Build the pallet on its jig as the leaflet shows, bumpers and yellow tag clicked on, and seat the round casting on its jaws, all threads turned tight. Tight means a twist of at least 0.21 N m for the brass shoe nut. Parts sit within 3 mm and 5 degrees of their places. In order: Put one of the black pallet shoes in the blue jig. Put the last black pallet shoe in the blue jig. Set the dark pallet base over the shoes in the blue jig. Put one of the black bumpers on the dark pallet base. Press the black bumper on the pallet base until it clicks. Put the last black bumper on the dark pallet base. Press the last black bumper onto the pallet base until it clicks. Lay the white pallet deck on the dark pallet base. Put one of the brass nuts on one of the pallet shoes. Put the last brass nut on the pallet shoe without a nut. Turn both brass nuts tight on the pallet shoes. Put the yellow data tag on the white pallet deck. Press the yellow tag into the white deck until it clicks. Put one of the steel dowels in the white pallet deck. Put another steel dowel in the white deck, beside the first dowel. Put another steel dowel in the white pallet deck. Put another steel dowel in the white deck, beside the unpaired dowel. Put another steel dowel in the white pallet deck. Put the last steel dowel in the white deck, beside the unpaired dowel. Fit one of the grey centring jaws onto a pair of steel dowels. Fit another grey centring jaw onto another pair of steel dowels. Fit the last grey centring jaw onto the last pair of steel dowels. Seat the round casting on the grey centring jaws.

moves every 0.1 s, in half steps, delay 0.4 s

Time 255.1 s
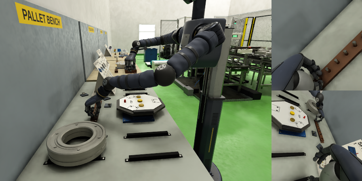C520 R491568584501600500447501415038t515520624i524573626m506573625r490540565l478539559e568511649 L437609461499600500600501491009t515466624i524442625m506443625r490460566l478461560e529541419

Lt501493498i499501499m500503498r500500498l501500498
Lt501492498r500500497
Lt501492498i499503499m499505499l501500497
Lt500493498r500500497
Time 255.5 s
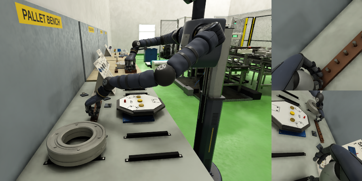C520 R491568584501600500447501415038t515520624i524573626m506573625r490540565l478539559e568511649 L437609461499600500600501491004t515465624i524447626m506447626r490460566l478461560e529541419

Lm499505498r500500497l500500498
Lm500504498r500500497l500500498
hold
L500494500r500499497l500499498
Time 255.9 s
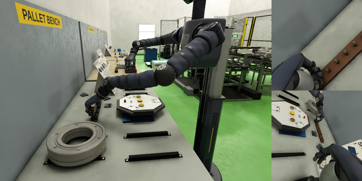C520 R491568584501600500447501415038t515520624i524573626m506573625r490540565l478539559e568511649 L437609461499600500600501491002t516464624i523446625m507447625r490460564l479460558e529541419

L500486500
L506470499500502500500
L518450500500506500500t499493498r499499499l500499498
L537438501500510500500
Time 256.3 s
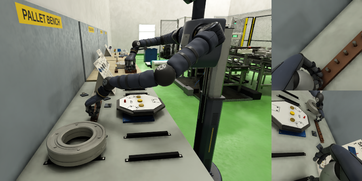C520 R491568584501600500447501415038t515520624i524573626m506573625r490540565l478539559e568511649 L437609461499600500600501491001t516464624i523447626m506448625r491460561l479460555e529541419

L563436503499516498500e527470440
L583444504499524498500t499492497i499504498r500499499e537468433
L595454504499528498500t500491497i499505498m500504498l500500499
L602462505501530497500r500499498
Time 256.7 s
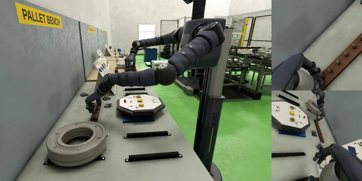C520 R491568585501600500447501415038t515520624i524573626m506573625r490540565l478539559e568511649 L439602461499600500599501489001t516464624i523447626m506448625r490459558l479459553e529539415

L605466506501532497500
L607472505499534498500r500499499
L607478507499532498500
L607486507501530497500
